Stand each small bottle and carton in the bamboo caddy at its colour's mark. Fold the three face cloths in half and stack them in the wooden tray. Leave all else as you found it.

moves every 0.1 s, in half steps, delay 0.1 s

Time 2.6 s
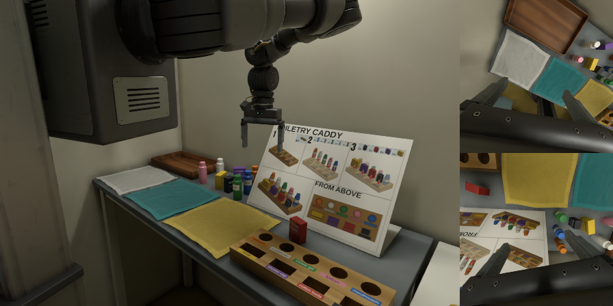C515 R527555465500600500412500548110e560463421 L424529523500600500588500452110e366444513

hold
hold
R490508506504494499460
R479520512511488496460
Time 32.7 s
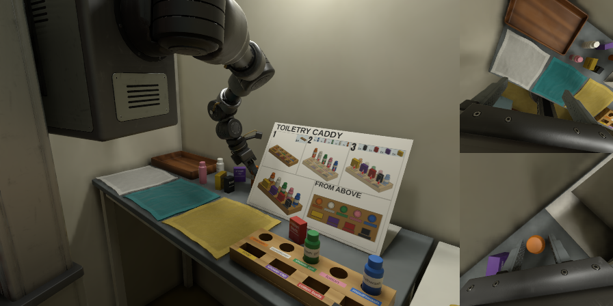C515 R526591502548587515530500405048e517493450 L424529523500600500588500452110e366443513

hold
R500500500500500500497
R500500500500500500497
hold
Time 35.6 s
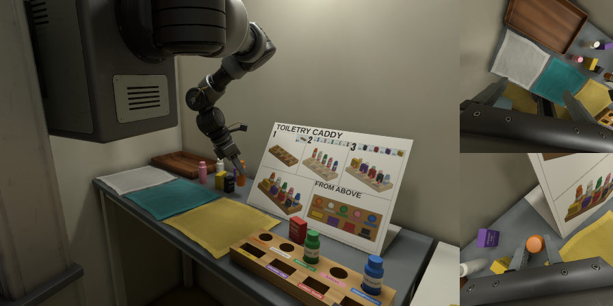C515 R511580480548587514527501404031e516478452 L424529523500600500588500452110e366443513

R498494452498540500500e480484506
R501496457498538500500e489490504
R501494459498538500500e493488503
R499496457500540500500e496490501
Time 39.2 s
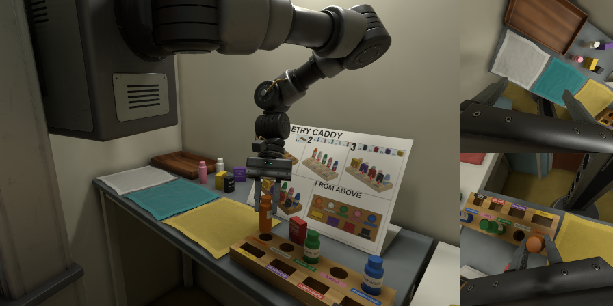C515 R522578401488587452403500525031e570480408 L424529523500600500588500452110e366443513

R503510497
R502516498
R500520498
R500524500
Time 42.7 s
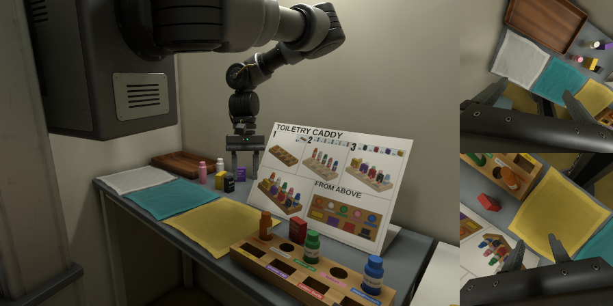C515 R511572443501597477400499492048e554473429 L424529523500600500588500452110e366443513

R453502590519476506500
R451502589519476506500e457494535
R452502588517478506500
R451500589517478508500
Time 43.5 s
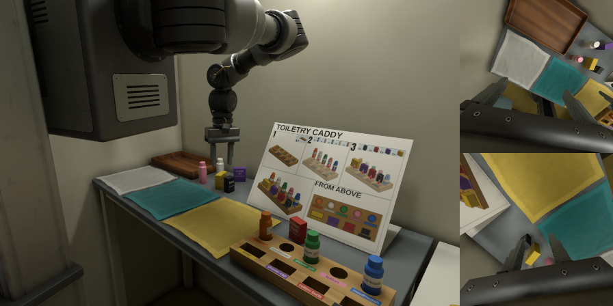C515 R493572479496600502408497460048e536474443 L424529523500600500588500452110e366443513

R450502587517478506500e451506528
R450502587517478506500e449506525 Le500498500
R450502587517478508500e448510523
R452506588517480508500
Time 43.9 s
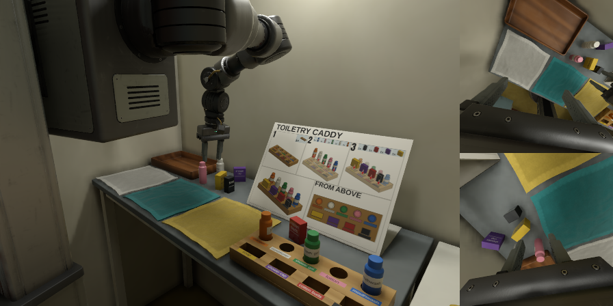C515 R483573497490599512416498445048e526476448 L424529523500600500588500452110e366443513

R456512584515482505500
R468518569509488504500
R479520549
R490514524
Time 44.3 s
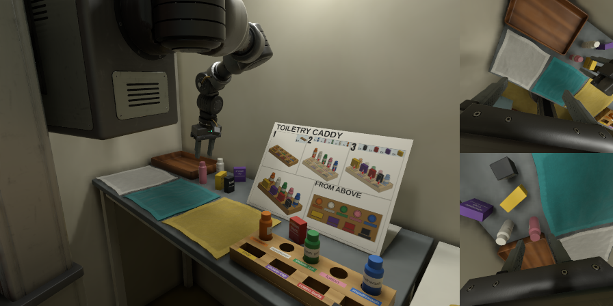C515 R474575513484597519424500435048e514480453 L424529523500600500588500452110e366442513

R496506507502500500500
R502500500
hold
hold
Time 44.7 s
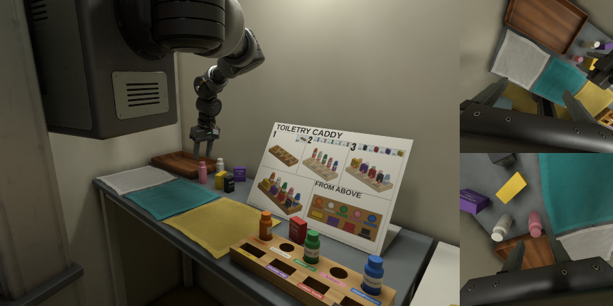C515 R472577517483597519424500435048e511483453 L424529523500600500588500452110e366442513

R500510500
R500520500
R500534498
R500542498
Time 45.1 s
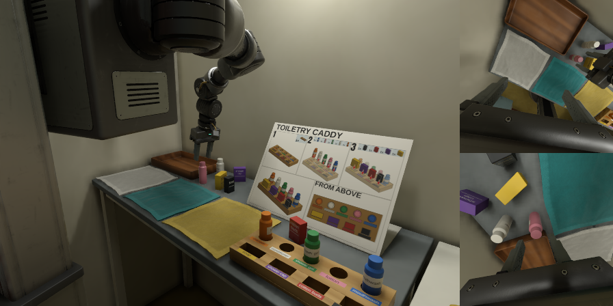C515 R473578517483597520424500435048e510484453 L424529523500600500588500452110e366442513

R500548498
R500548500
R500540500
R498528500
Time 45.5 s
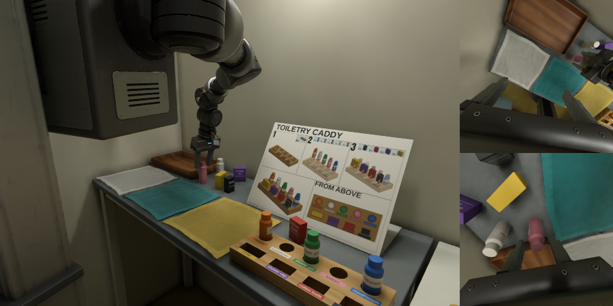C515 R473587517483597519424500435048e508491453 L424529523500600500588500452110e366442513

R500514500
hold
hold
hold
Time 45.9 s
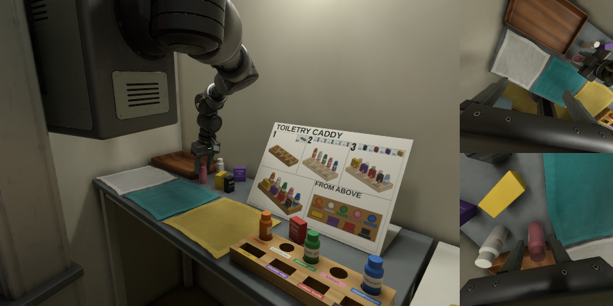C515 R473591517483597520424500435048e506494453 L424529523500600500588500452110e366442513

hold
R500498500500500500497
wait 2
R500500500500500500497
hold
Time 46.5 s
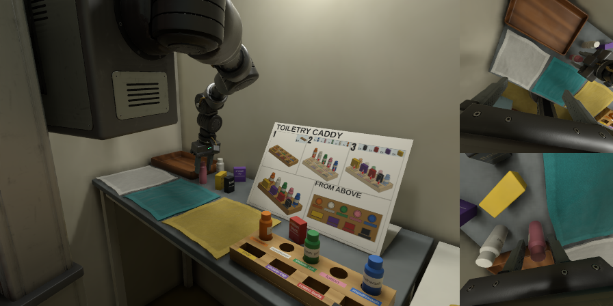C515 R473591517483597520424500435045e507494453 L424529523500600500588500452110e366442513

R500500500500500500497
hold
R500500498500500500497
hold
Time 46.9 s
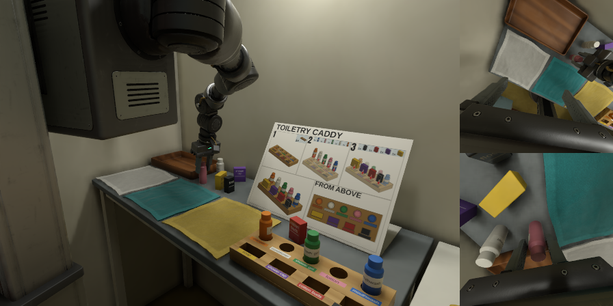C515 R473591517483597520424500435039e506494453 L424529523500600500588500452110e366442513

R500500500500500500497
hold
R500500500500500498497
hold
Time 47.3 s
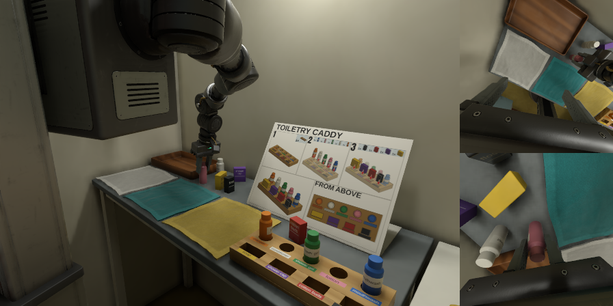C515 R473591517483597520424500435033e506494453 L424529523500600500588500452110e366442513

R500500500500500500497
hold
hold
R500500500500500500497
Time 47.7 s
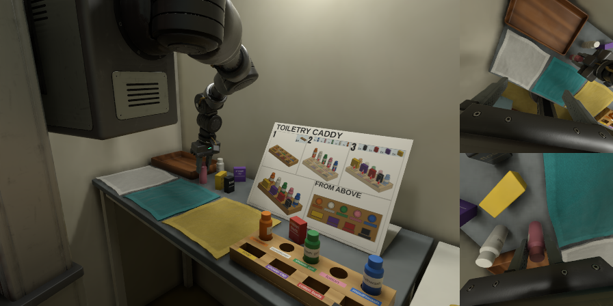C515 R473591517483597519424500435031e506494453 L424529523500600500588500452110e366442513

hold
hold
R497486495
R492472488e518468502
R488456473
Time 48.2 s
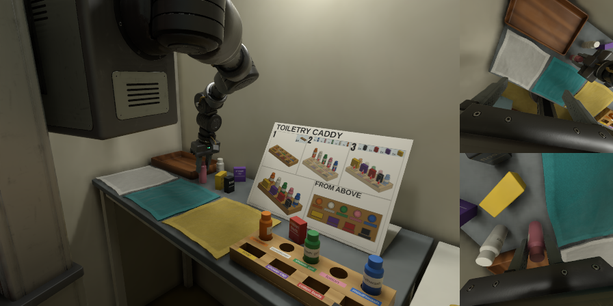C515 R472590516483597520424500435031e507493453 L424529523500600500588500452110e366442513

R484450451
R485448431
R488456417
R494464408
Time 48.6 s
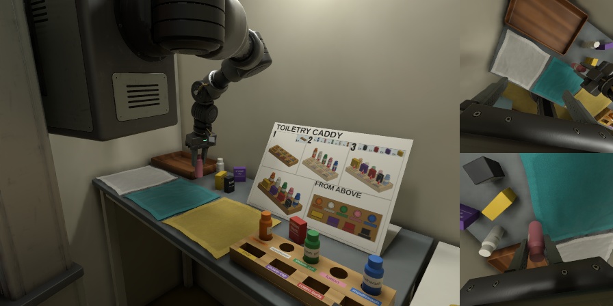C515 R469580506484597520424500435031e516484452 L424529523500600500588500452110e366442513

R502468408e558470478
R524476413e566474472
R547482418500498500500e571480465
R566490425e581484457
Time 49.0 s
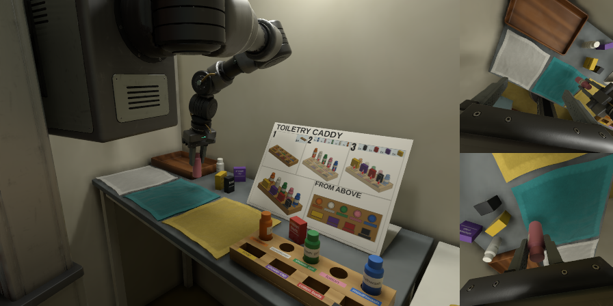C515 R471575488483597520424501435031e528479447 L424529523500600500588500452110e366443513

R574490428500496500500e581484451
R573494430e577490450
R571492430498496500500e574490445
R571494432e571488440
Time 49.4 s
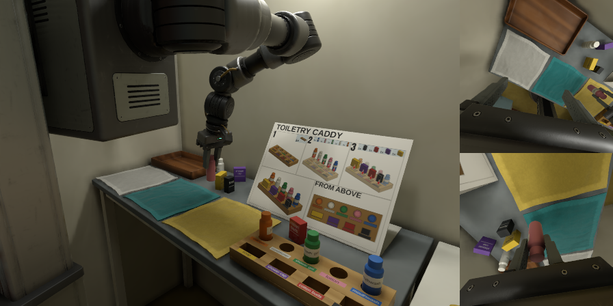C515 R486573474483596520425501434031e544476438 L424529523500600500587500452110e366442513

R571492430e570488434
R573492432500498502500e570490428
R573492430498496502500
R573492430
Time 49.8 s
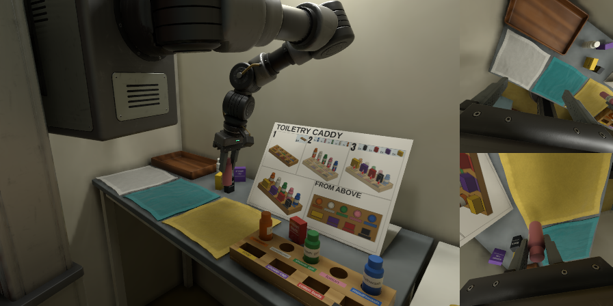C515 R500571460482596520426500432031e558474424 L424529523500600500588500452110e366443513

R571492430500498500500
R571492432500498498500
R571492432500496498500e548488404
R573492430e543488399
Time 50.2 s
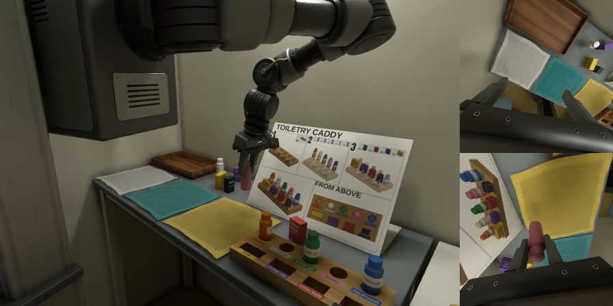C515 R513570448482596519428500431031e571473406 L424529523500600500588500452110e366442513

R571492432e541492388
R571492432500498502500
R571494430500496500500e528512377
R572494428e520512373
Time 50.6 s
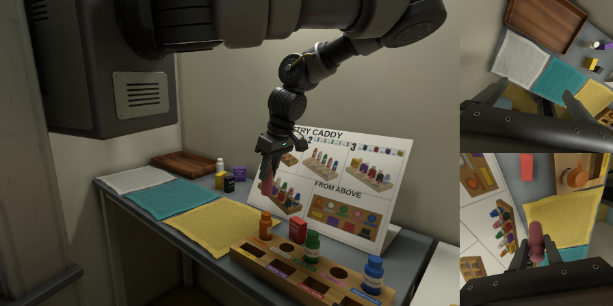C515 R529568432481596519429500429031e579471384 L424529523500600500588500452110e366442513

R570494428e512508376
R568496427
R566500427498500500500
R566500427
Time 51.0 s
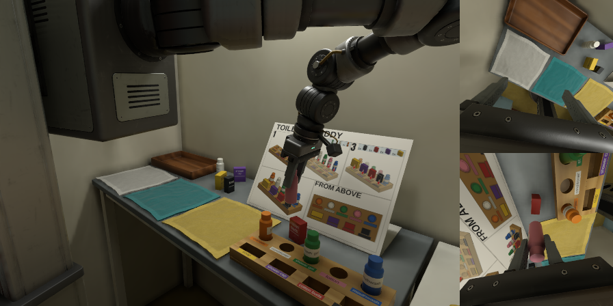C515 R543567418481596519430500429031e582473359 L424529523500600500588500452110e366443513

R566500427
R566500425
R566500425
R566500427
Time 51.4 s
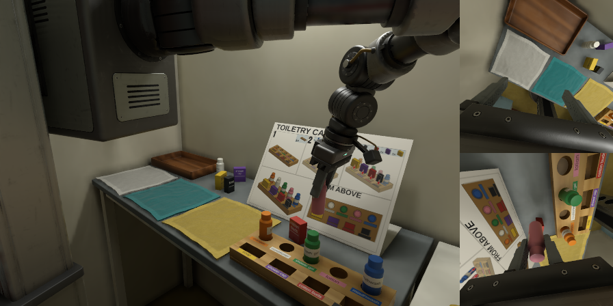C515 R556567403481597518430500429031e579476337 L424529523500600500588500452110e366443513

R564500426
R549502421
R527502418
R488506417
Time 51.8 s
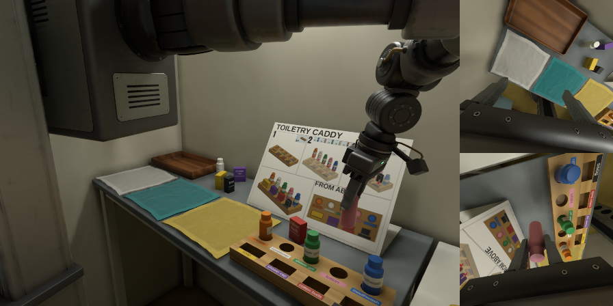C515 R567568387481597518430500429031e572479320 L424529523500600500588500452110e366443513

R456510424
R439522433
R441534444
R462544467
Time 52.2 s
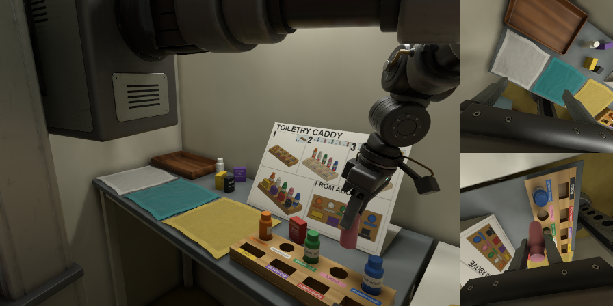C515 R559571372482597518430500429031e563482305 L424529523500600500588500452110e366443513

R483546484
R498530498e505506507
hold
hold
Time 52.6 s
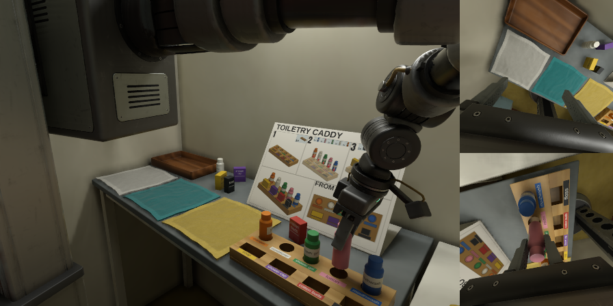C515 R556578369482597518430500429031e561483303 L424529523500600500588500452110e366442513

hold
hold
hold
R502506502
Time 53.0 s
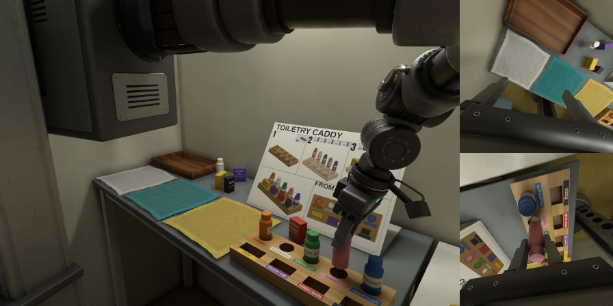C515 R556578369482597518430500429031e561483303 L424529523500600500588500452110e366442513

R500510502
R500516502e511490513
R500518500e511486513
R500524500
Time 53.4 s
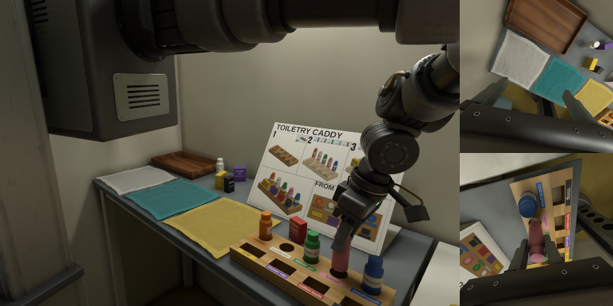C515 R556580370482597518430500429031e562482304 L424529523500600500588500452110e366443513

R500526502
R500526500
R500524500
R498522498e513496517
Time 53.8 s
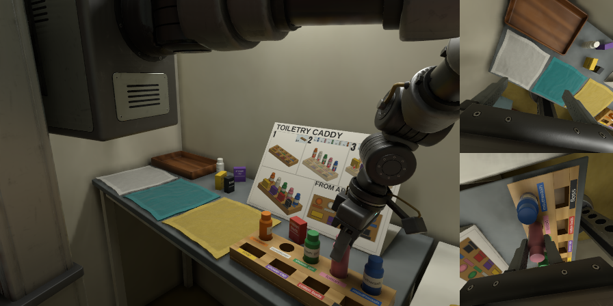C515 R556586370482597518430500429031e565481308 L424529523500600500588500452110e366442513

R498518500e513492517
hold
R500502500
hold
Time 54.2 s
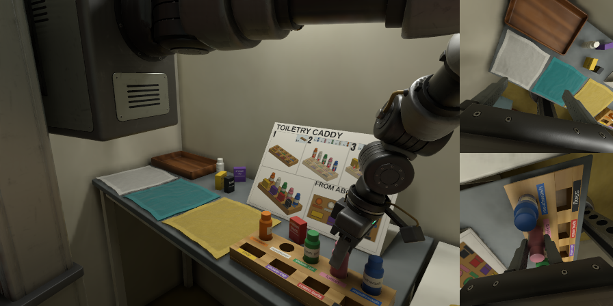C515 R556589370482597518430500429031e567480311 L424529523500600500588500452110e366442513

hold
hold
R500500500500500500517
hold
hold
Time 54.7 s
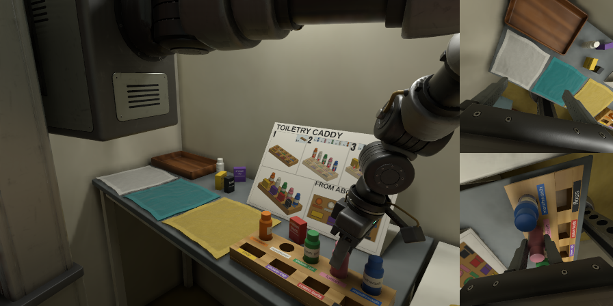C515 R556589370482597518430500429031e567480311 L424529523500600500588500452110e366442513

hold
hold
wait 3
R500484500
R500464502
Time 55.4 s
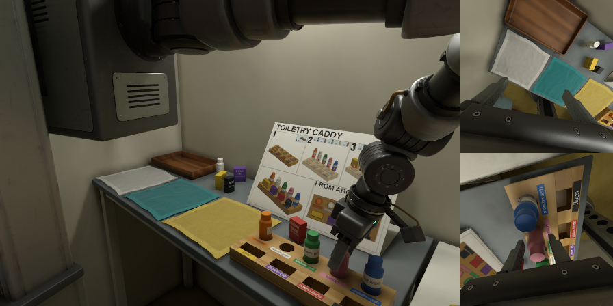C515 R556589370482597518430500429048e567480311 L424529523500600500588500452110e366442513

R500440502e482488471
R499426506
R496430526
R496444554
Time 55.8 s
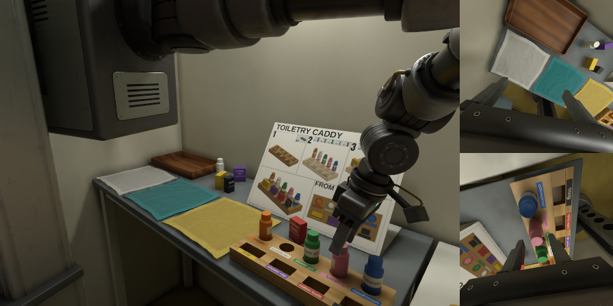C515 R556578370482597518430500429048e563478306 L424529523500600500588500452110e366442513

R494466583
R495484597
R493492603
R491492603
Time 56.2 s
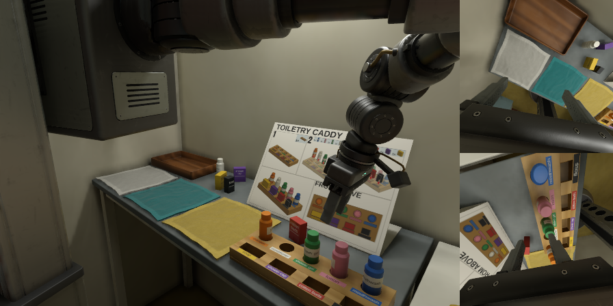C515 R554570384482597518430500429048e570478316 L424529523500600500588500452110e366442513

R485492601
R480494600
R462498594502504500500
R446502584502506500500
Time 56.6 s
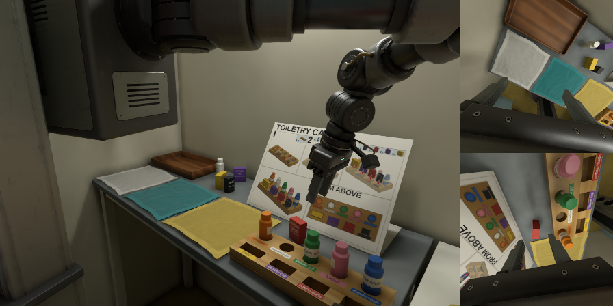C515 R552569405482597518430500429048e579479337 L424529523500600500588500452110e366442513

R433502577503508503500
R430502576503508503500
R430502574502508502500e502506611
R430504574502508500500e497508612
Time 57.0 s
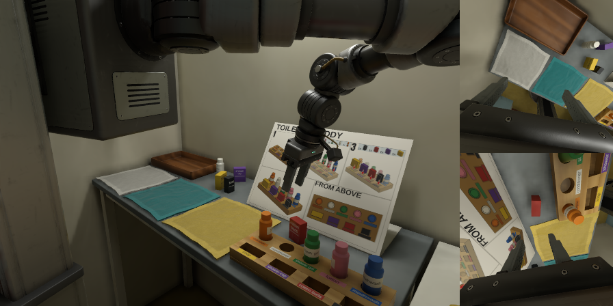C515 R542569419482596520427500432048e582481358 L424529523500600500588500452110e366442513

R430504576502508500500e491510613
R430504574503508503500e482508609
R430502574503508503500e476508607
R432502575502508502500
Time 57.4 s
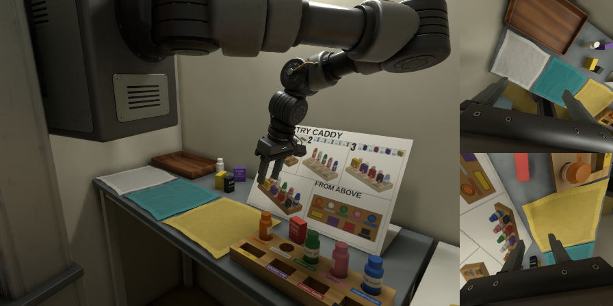C515 R526570436482596522423500437048e580483381 L424529523500600500588500452110e366443513

R431504577502508502500
R435502582504508501500
R446504586504508501500
R459504591502510500500
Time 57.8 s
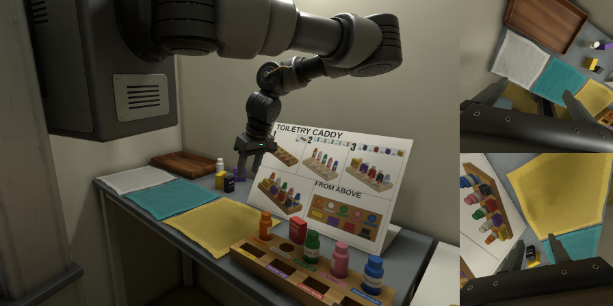C515 R512571452482595525419500441048e573485402 L424529523500600500588500452110e366443513

R468502595502510502500e455500574
R470502596503508503500
R471502600504508501500
R470504598504508501500
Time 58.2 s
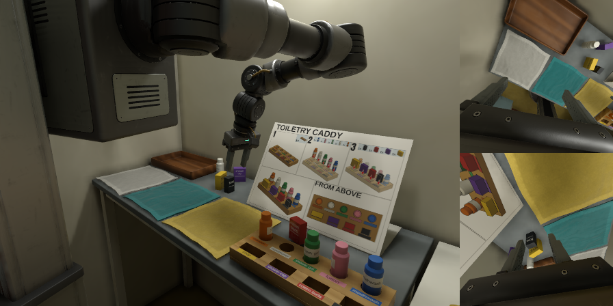C515 R506572468483595527416500446048e563486417 L424529523500600500588500452110e366443513

R471502600504510501500
R472502598504510501500
R472502598504508501500
R472502598504508501500e432500558
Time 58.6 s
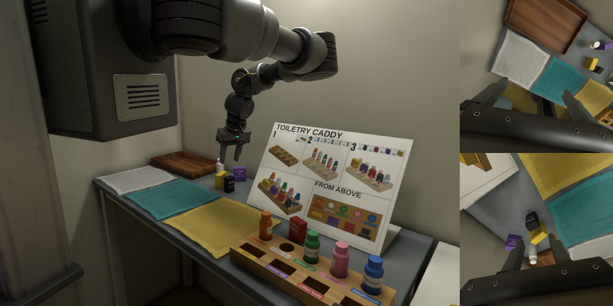C515 R499572491484594530412500452048e552488430 L424529523500600500588500452110e366443513

R471502600504508501500
R473502601504510501500
R476508599504508501500
R479512594504506501500
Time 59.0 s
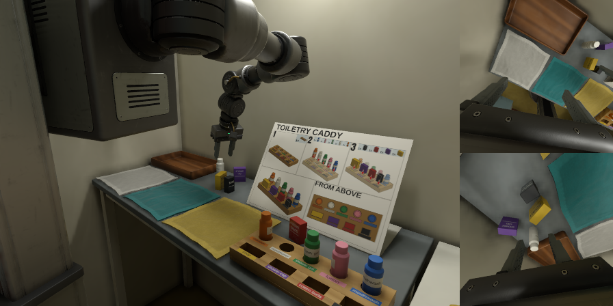C515 R493573511484593533410500457048e538489441 L424529523500600500588500452110e366442513

R486516579502504500500
R495516558
R502510529
hold
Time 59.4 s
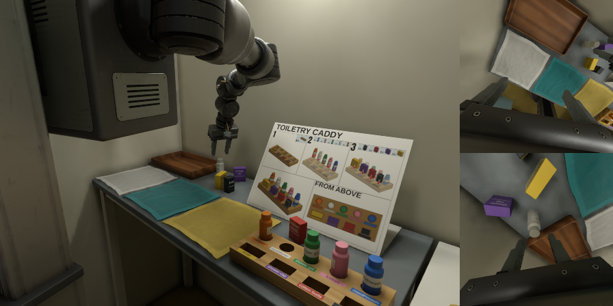C515 R490576526485593534408500460048e521491449 L424529523500600500588500452110e366442513

R502500500
hold
hold
R498508500
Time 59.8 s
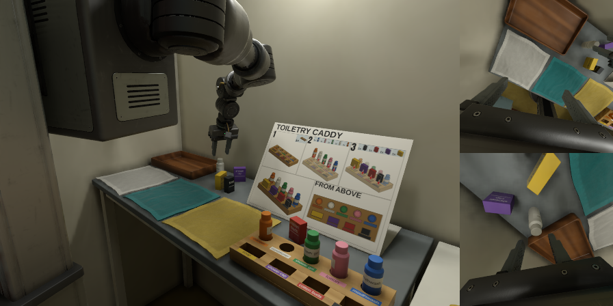C515 R491576528485593534408500460048e520492450 L424529523500600500588500452110e366442513

R498520500
R498534498
R500542498
R500548498
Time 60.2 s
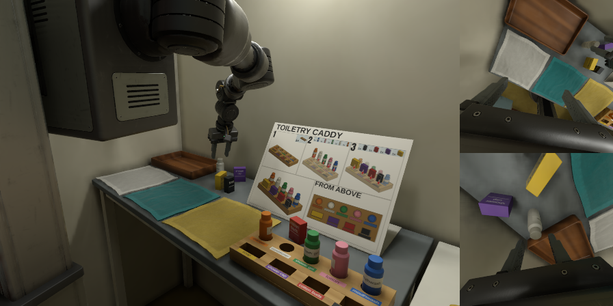C515 R490580528485593534408500460048e518494450 L424529523500600500588500452110e366442513

R500548500
R500540500
R500528500
R500516500
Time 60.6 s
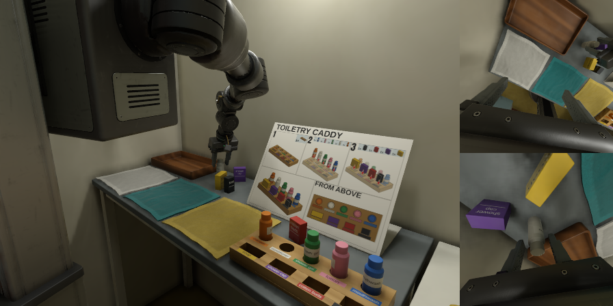C515 R490589528485593534408500460048e514501449 L424529523500600500588500452110e366442513

hold
hold
hold
R500498500500500500497
hold
